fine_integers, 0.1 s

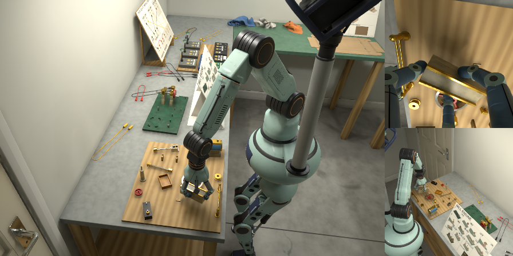R 314 337 933, 0 1 -100, 92 -40 0, 47, tips 0 -47 147, 22 12 146, -20 10 146. Base. Camera 263 1046 1853, 8 -76 -65, -99 -12 3
31366,33708,93337,-26193,-17228,-78,4708,0,-4693,14655,2223,1184,14604,-1994,1041,14604,0,0,0

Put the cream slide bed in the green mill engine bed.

34027,28895,95137,-24925,-19011,-70,3215,0,-3659,14516,137,379,13674,5,338,13671,-1,-15,1
